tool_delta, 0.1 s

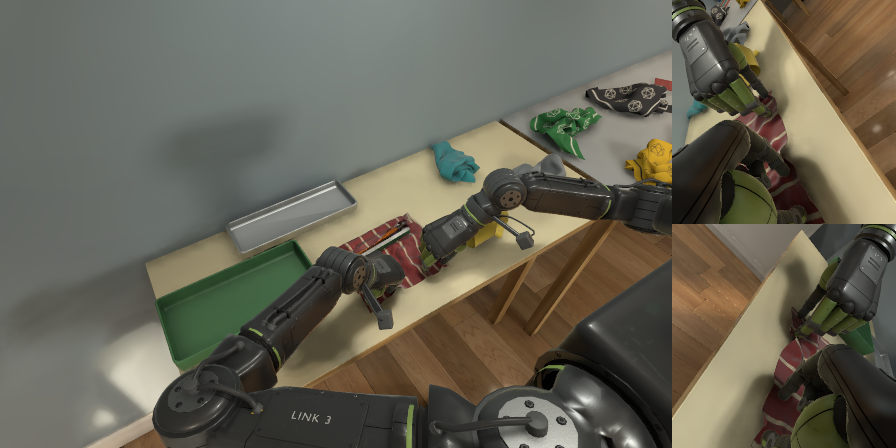R 205 718 535, -10 99 14, -90 -3 -44, 20, tips 15 23 124, 15 71 125, 7 44 74, -10 40 66, -21 39 60. L 78 717 458, -7 99 15, -83 3 -56, 19, tips 15 -23 124, 15 -70 126, 6 -44 74, -10 -40 66, -21 -39 60. Base. Camera 1515, -2 74 68, 100 2 0

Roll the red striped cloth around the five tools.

R500500501i500501500m500500500r501500500l500500500 L500500503i500500500m500500500r500500500l500500500 B500500500
